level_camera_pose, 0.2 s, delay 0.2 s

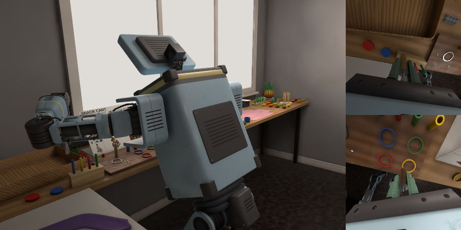R -117 449 1471, 0 100 -1, 32 1 95, 19. L -528 384 1175, 0 100 0, 74 0 67, 19. Base. Camera 584, -1 22 97, 100 4 0
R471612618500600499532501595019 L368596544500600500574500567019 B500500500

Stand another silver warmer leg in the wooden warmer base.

R452613601500600499518501598011 L368596544500600500574500567011
